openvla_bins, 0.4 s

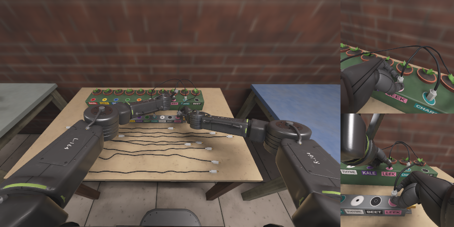R 51 5 730, -55 31 78, 34 -77 55, 3, tips 13 29 104, 14 50 106, 5 38 52, -9 36 47, -18 35 43. L 20 -104 782, 60 10 79, 59 61 -53, 3, tips 13 -29 104, 13 -50 106, 6 -38 53, -8 -37 46, -18 -35 42. Base. Camera 1408, 0 -68 -73

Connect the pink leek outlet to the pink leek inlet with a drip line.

127 130 130 128 128 128 0 128 128 128 128 128 128 128 128 128 128 128 128 128 128 128 128 128 128 128 128 128 0 129 125 127 129 130 127 128 128 128 128 128 128 128 128 128 128 128 128
